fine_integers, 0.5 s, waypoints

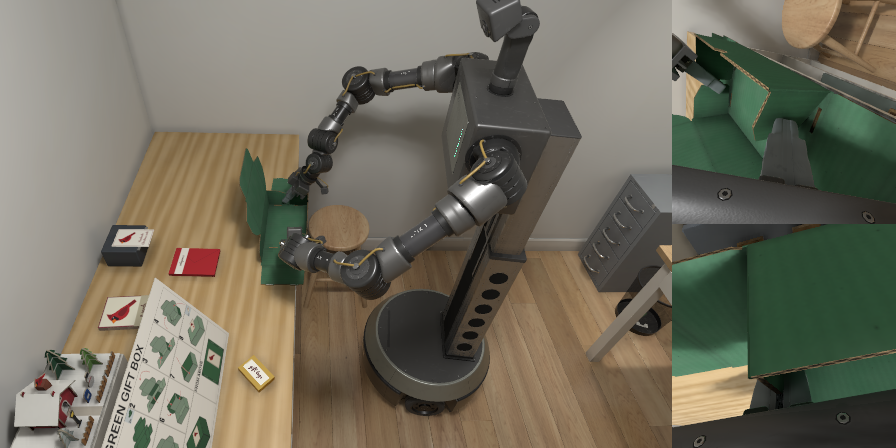R 646 -137 835, 57 7 -82, -13 99 0, 2. L 577 80 853, 12 -78 -61, -11 61 -79, 0. Base. Camera 399 1097 1976, 3 -70 -71, -99 -10 5
64577,-13749,83528,-1656,25250,505,249,57656,8040,85329,-2303,27576,-13491,0,0,0,0

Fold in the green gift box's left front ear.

64466,-13629,83550,-1738,25265,531,0,57647,8057,85290,-2337,27566,-13449,44,15,0,4
